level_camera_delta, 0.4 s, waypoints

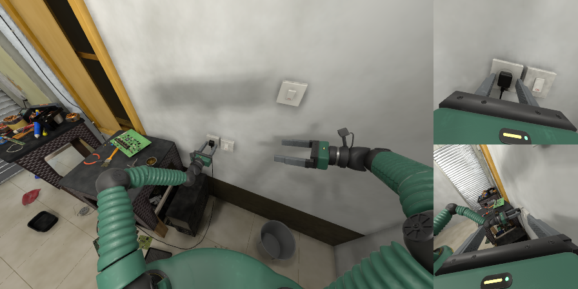R 251 416 374, -82 33 47, 54 16 83, 110. L -36 639 613, 40 4 91, 92 0 -40, 54. Base. Head 6 46. Camera 739, 0 72 70, 100 0 0

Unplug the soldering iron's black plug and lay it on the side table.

R500500500500500500500 L503500507500500500500 B500500500
